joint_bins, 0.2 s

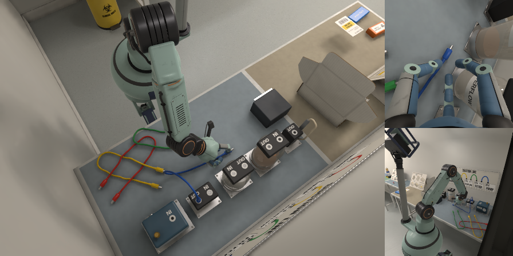R joints 15 32 114 66 43 -78, 465 19 50, 22 55 -80, 96 2 28, 30, tips 0 -23 147, 20 11 147, -20 11 146. Torso joints 243. Base. Camera 670 -241 991, -35 22 -91, 56 83 -2

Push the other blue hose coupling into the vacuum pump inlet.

126 137 132 155 129 106 54 128 128 128 128 128 128 128 128 128 128 128 128 128
